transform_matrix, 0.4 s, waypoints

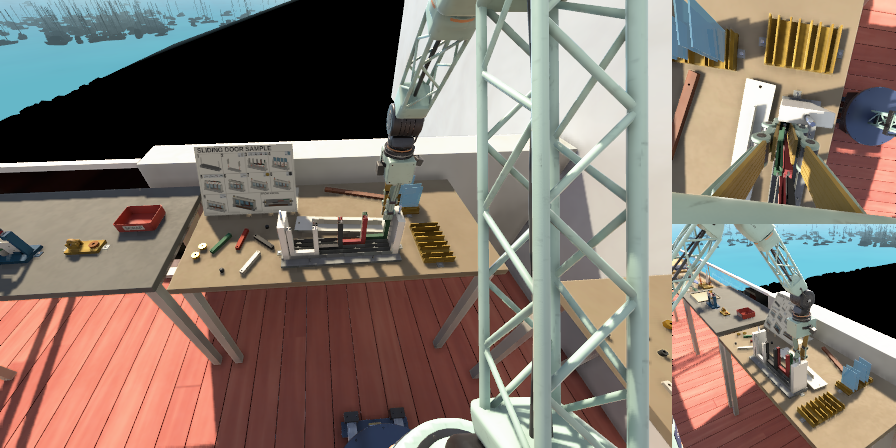R 761 -31 163, 0 0 -100, -100 -1 0, 15. Base. Camera 62 205 783, 72 -5 -69, -7 -100 0
matrix: 0.009 -1.000 0.002 0.761 -1.000 -0.009 0.002 -0.031 -0.002 -0.002 -1.000 0.163; gripper: 0.015
base: 0.000 0.000 0.000

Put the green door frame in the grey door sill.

matrix: 0.010 -1.000 -0.002 0.761 -1.000 -0.010 -0.001 -0.030 0.001 0.002 -1.000 0.163; gripper: 0.027
